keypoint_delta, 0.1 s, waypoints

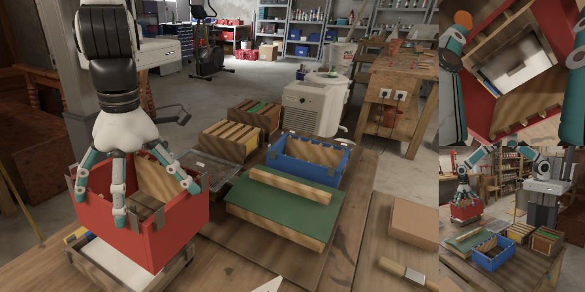R -151 288 393, 0 100 1, -54 1 -84, 158, tips 0 -94 145, 110 -36 132, 52 73 146, -52 73 146, -111 -36 131. Base. Camera 467, 0 47 88, 100 -1 0

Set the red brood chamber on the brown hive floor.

R471507471497503489503497504t500539508i492502507m504472504r496473504l505502504 B500499500
